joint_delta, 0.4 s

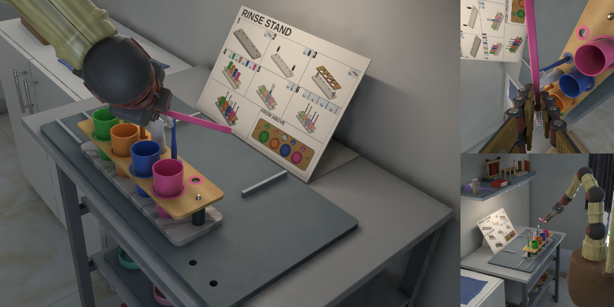R joints 77 14 41 78 53 73 -28, 364 -484 1079, 70 35 -62, -65 -5 -76, 9. Torso joints 262. Base. Camera -259 -968 1519, 73 39 -56, 49 -87 5

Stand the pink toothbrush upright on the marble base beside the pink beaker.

R536512515557705502701499 B500500500
